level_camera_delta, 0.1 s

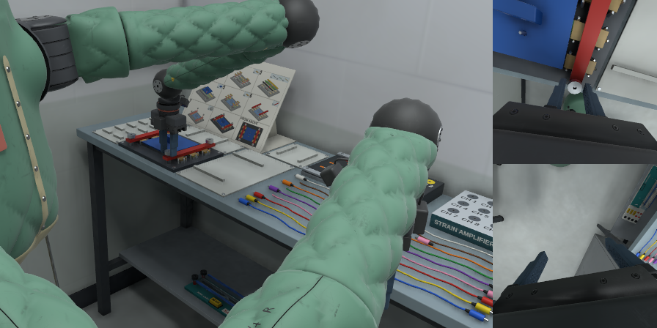R 209 428 637, 0 100 0, 19 0 98, 110. L -204 626 1543, 0 100 0, 75 -1 -66, 33. Base. Camera 1500, 2 39 92, 100 -5 0

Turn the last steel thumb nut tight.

R500500500 L500500500500445500500 B500500500
